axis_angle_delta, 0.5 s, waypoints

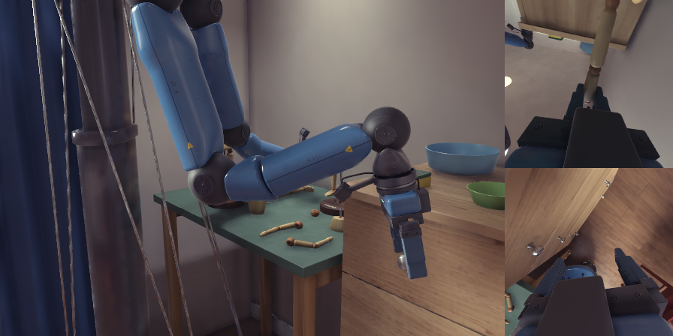R 524 -309 142, 22 0 -98, 0 -100 0, 94. L 451 396 182, 65 -71 26, 74 67 -1, 22. Base. Camera 329 -1063 474, -9 97 -23, 100 9 -2

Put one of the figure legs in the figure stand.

right position: 0.0 -0.1 0.0; rotation: 0.93 -0.36 0.01 0.1
left position: 0.6 -0.7 -0.8; rotation: 0.78 0.62 0.04 0.4; gripper: 0.0
base: 0.0 0.0 0.0
